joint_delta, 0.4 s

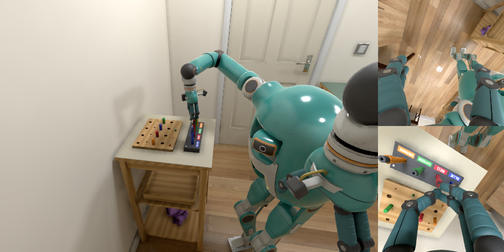R joints 54 101 -27 128 -68 90 132, 325 -328 1006, -7 8 -99, -10 99 9, 0, tips 0 -7 145, 12 6 147, -12 1 146. L joints 28 127 15 106 -47 103 -60, 317 371 1203, 0 0 -100, 0 -100 0, 126, tips 0 75 145, 12 -74 147, -12 -74 147. Torso joints 457. Base. Camera 562 499 1525, -21 -81 -55, -97 26 -1

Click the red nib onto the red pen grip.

R491497495503490490500500t500497500i500503500m500503500 L499500500500500500500500 B500500500
